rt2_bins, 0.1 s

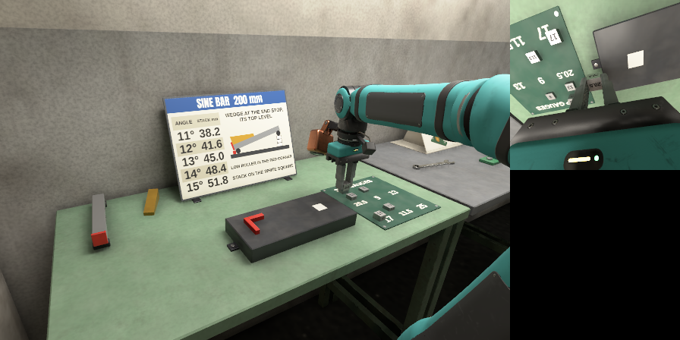R 340 -203 87, -1 -1 -100, 32 95 -2, 23. Camera -5 513 447, 64 -66 -39, -71 -70 2

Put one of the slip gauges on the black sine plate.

0 131 142 128 129 128 130 252
